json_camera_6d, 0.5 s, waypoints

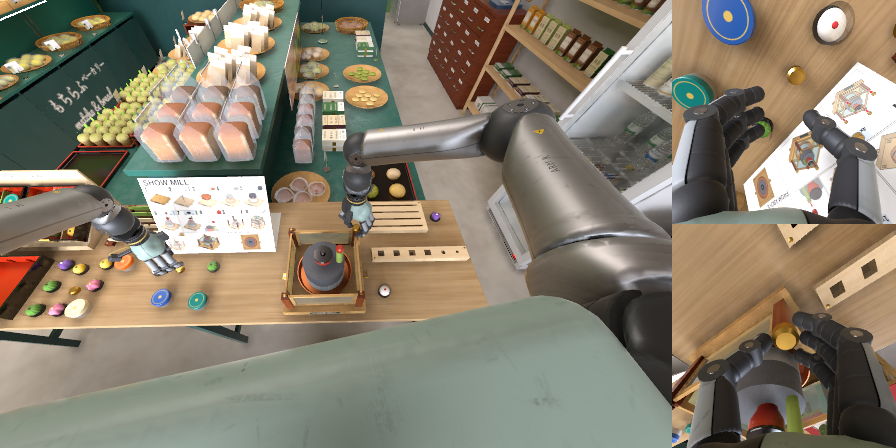R 67 9 767, 5 56 83, 88 37 -31, 29, tips 0 -22 145, 23 17 145, 0 25 148, -23 17 146. L -560 120 760, 0 55 83, -52 -71 48, 41, tips 0 30 145, 23 -28 146, 0 -29 146, -23 -28 146. Base. Camera 806, 0 -55 -83
{"right": {"position": [0.067, 0.009, 0.767], "rotation": [0.477, -0.740, 0.474, 0.877, 0.370, -0.305], "gripper": 0.029, "thumb": [0.000, -0.022, 0.145], "index": [0.023, 0.017, 0.145], "middle": [0.000, 0.025, 0.148], "ring": [-0.023, 0.017, 0.146]}, "left": {"position": [-0.560, 0.120, 0.760], "rotation": [-0.856, 0.430, -0.286, -0.516, -0.712, 0.475], "gripper": 0.041, "thumb": [0.000, 0.030, 0.145], "index": [0.023, -0.028, 0.146], "middle": [0.000, -0.029, 0.146], "ring": [-0.023, -0.028, 0.146]}, "base": [0.000, 0.000, 0.000]}

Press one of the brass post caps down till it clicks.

{"right": {"position": [0.067, 0.009, 0.767], "rotation": [0.486, -0.729, 0.482, 0.873, 0.379, -0.307], "gripper": 0.036, "thumb": [0.000, -0.028, 0.145], "index": [0.023, 0.025, 0.146], "middle": [0.000, 0.026, 0.147], "ring": [-0.023, 0.026, 0.147]}, "left": {"position": [-0.560, 0.120, 0.760], "rotation": [-0.856, 0.431, -0.284, -0.517, -0.710, 0.479], "gripper": 0.041, "thumb": [0.000, 0.030, 0.145], "index": [0.023, -0.029, 0.146], "middle": [0.000, -0.029, 0.146], "ring": [-0.023, -0.028, 0.146]}, "base": [0.000, 0.000, 0.000]}
